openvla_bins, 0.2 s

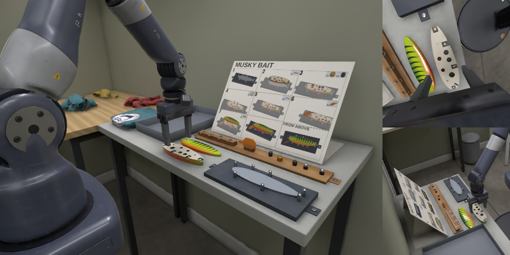R -42 33 736, 6 94 33, -74 27 -62, 76. Base. Camera 332, -6 -94 -33

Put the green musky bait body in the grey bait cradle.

128 128 128 128 128 128 176 128 128 128
